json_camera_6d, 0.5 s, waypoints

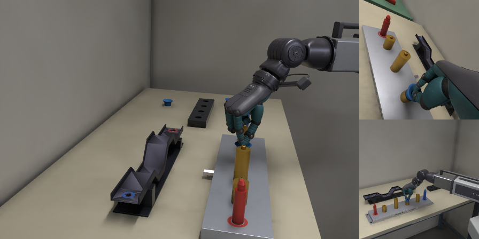R 147 50 854, -3 95 32, -91 11 -40, 0, tips 17 42 121, 21 52 120, 7 33 70, -8 29 64, -17 31 56. Base. Camera 1214, 4 -95 -32
{"arm": {"position": [0.147, 0.050, 0.854], "rotation": [0.417, 0.303, -0.857, -0.909, 0.107, -0.404], "gripper": 0.000, "thumb": [0.017, 0.042, 0.121], "index": [0.021, 0.052, 0.120], "middle": [0.007, 0.033, 0.070], "ring": [-0.008, 0.029, 0.064], "little": [-0.017, 0.031, 0.056]}, "base": [0.000, 0.000, 0.000]}

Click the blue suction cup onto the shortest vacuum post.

{"arm": {"position": [0.151, 0.005, 0.858], "rotation": [0.417, 0.306, -0.856, -0.909, 0.108, -0.403], "gripper": 0.009, "thumb": [0.015, 0.026, 0.122], "index": [0.014, 0.068, 0.123], "middle": [0.006, 0.037, 0.087], "ring": [-0.009, 0.031, 0.078], "little": [-0.018, 0.032, 0.070]}, "base": [0.000, 0.000, 0.000]}
